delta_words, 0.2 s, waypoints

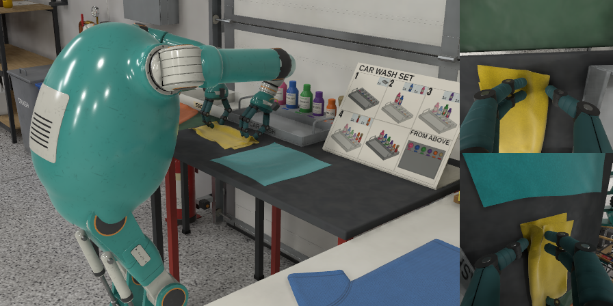R 64 642 1950, -38 89 -25, -75 -45 -48, 25, tips 0 -21 146, 12 21 147, -12 20 147. L -54 650 2115, -3 100 -3, 83 4 55, 29, tips 0 23 145, 12 -23 146, -12 -23 146. Base. Camera 1468, 0 34 94, 100 1 0

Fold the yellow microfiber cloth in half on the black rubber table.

R down 2 tipright 1 open 1t500502499i500500500m500500500 L left 1 down 3 tipaway 0 open 2t500502500i500500500m500500500 B500500500
